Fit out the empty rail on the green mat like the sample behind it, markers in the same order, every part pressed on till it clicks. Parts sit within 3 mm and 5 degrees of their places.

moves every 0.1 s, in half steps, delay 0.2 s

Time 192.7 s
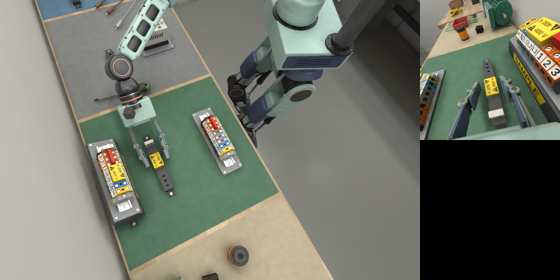C567 R475689316536565433411501454053e494619435

R500500500500500500467
hold
hold
hold
R500500500
hold
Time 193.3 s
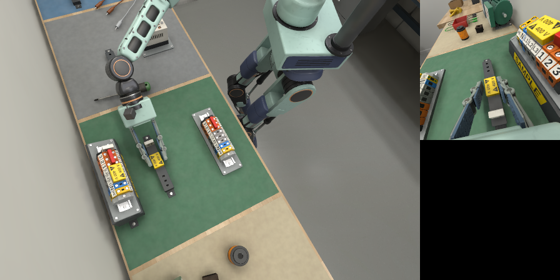C567 R475689316536565433411501454033e494619435

hold
hold
R500478500
R500452500
R504424502e495458515
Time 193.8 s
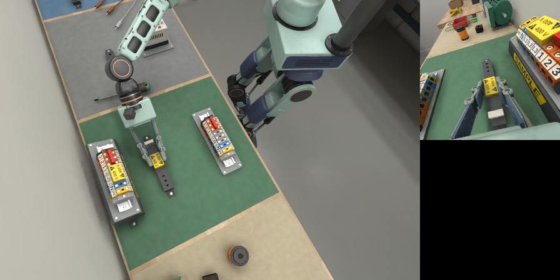C567 R475687316536564433411501454032e494618435

R510408505e497448521
R537418516e502446539
R565440527e509450561
R585468535e513464568
R596488540499498498500e517472563
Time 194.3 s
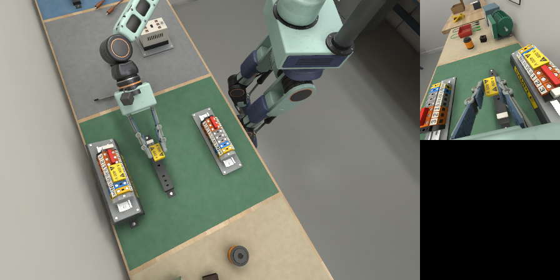C567 R481668318535565433411501454032e494604445

R598496541e518472557
R599502543e519474552
R596498540e520472549
R594504539500498500500e519470540
R590516535e515474526
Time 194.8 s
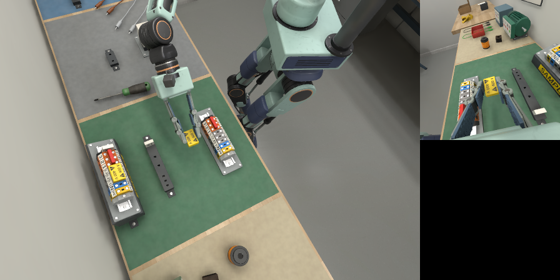C567 R506666329535565432411500454032e499595461

R575530527
R546532513
R517528503
R502516499
R499506498
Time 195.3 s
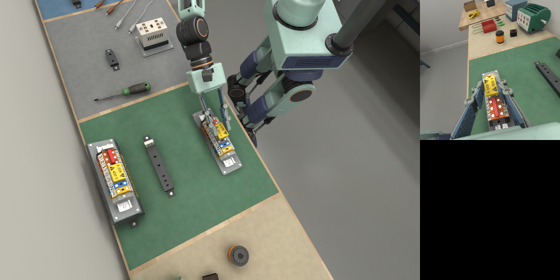C567 R525671336535565432411500454032e501591464

R500500500
hold
hold
hold
hold
